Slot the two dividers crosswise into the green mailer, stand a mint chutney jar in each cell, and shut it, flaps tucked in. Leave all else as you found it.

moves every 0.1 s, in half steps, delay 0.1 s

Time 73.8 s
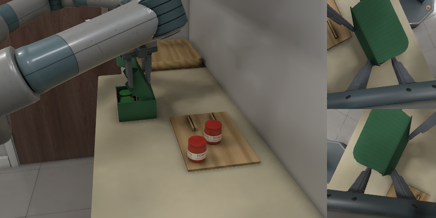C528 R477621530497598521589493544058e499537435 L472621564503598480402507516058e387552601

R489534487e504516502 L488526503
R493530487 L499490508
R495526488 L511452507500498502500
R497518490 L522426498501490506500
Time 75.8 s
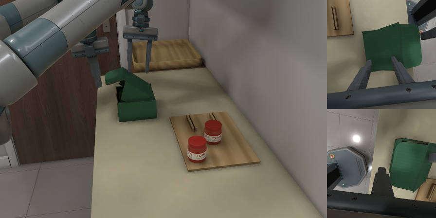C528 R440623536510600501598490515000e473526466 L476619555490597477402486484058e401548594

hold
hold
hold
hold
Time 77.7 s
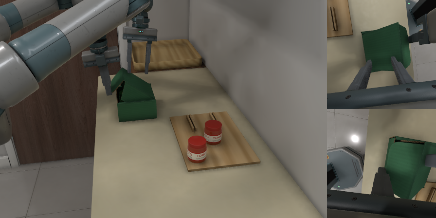C528 R450634537510599501598490515000e478533466 L475619555490597477402486485057e400548594

R528502501 L488514495
R518496500 L485520493
L485522493
L488520495
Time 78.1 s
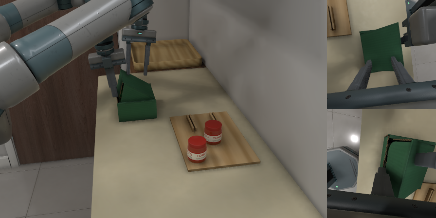C528 R454635537510599501598490515000e479534465 L474622555489597478402486485058e399549595

R498496496 L489516495500498498500
R496496496
hold
hold
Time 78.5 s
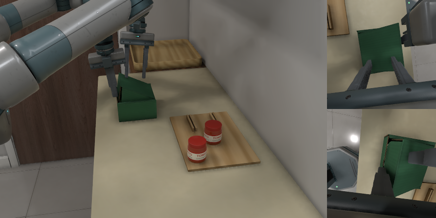C528 R454635537510599501598490515000e479534465 L472624555490597477402486485058e398550595

hold
R492492497 L495508494501500494500
R483488493 L491516495501500490500
R471480489 L487524493503500484500
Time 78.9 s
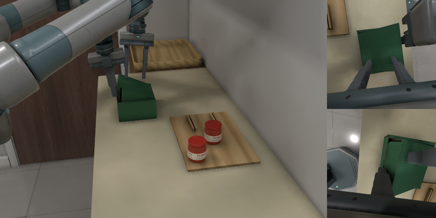C528 R453634537511599501598489515000e478533465 L472625554492597478402489485058e397550596

R466472485500500500510 L486530495502500480500
R468464477500500500506 L488534495504500478500
R473458468502500500507e498466482 L490536497504498478500
R479458464e500464478 L492532497502500482500e467516515
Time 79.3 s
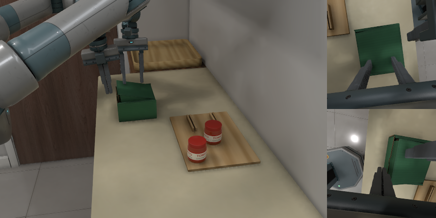C528 R448629534511599501598489515009e477529464 L470631554504598480401501485058e389554600

R483460463500500500515e502466478 L496528496501500488500
R485468469e503478484 L498520496
R488474477e503484488 L498516496
R493486485e503494492 L498508496500500498500
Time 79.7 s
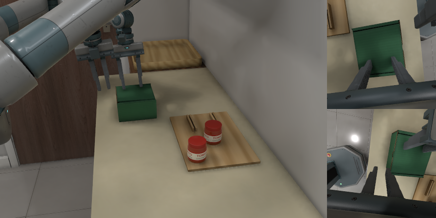C528 R445623529511599502598489515024e477523460 L469635554510598480401507485058e386555602

Re502498496
L500500498
hold
hold
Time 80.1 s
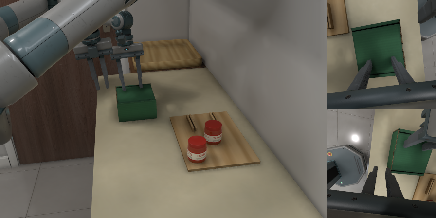C528 R445622528511599501598489515024e477522460 L469636554510597480401507485058e386555602

R501488486500500502500 L500474498
R502480476501500506516 L498448500502500500500
R503468462499500508500 L495420516506500503500
R502462454499498510526 L490408539513500507512
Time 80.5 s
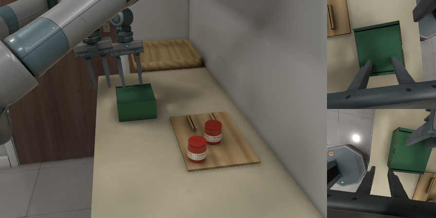C528 R445620525508600501599492515040e480521456 L469629555510598481401507485058e385552602

R501458450499498510500 L484410568521498510500
R503460449499500510536 L480418588527498514532e497444490
R502466456499500510500 L480434586525498514500e503450488
R503472464499500508500 L484448570521500512500
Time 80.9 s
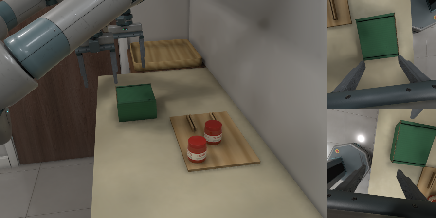C528 R446613517502600501599497516099e485519447 L466615568503600494401502484100e384543600

R502482476 L490468541
L494482519508500503500
R497496494
L498498498
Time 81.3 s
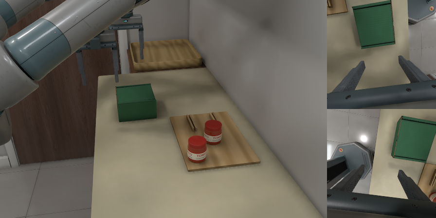C528 R446611515500600500599500516099e486518444 L465611574500600500401500485100e384540600

R498498496
hold
hold
L500498496
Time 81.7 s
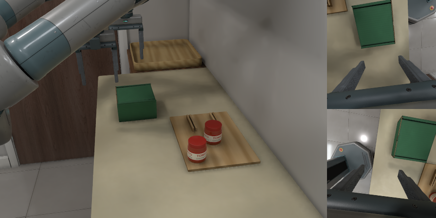C528 R446611514500600500599500516099e486518444 L465611574500600500401500484100e384540600

L500498496
hold
hold
hold
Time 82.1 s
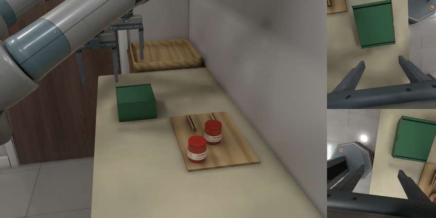C528 R446611514500600500599500516099e486518444 L465611574500600500401500484100e384540600

hold
hold
hold
hold
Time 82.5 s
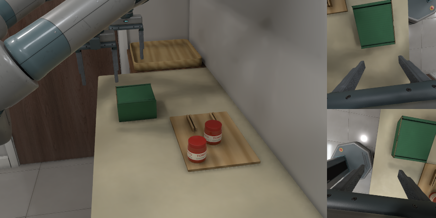C528 R446611514500600500599500516099e486518444 L465611573500600500401500484100e384540600

done
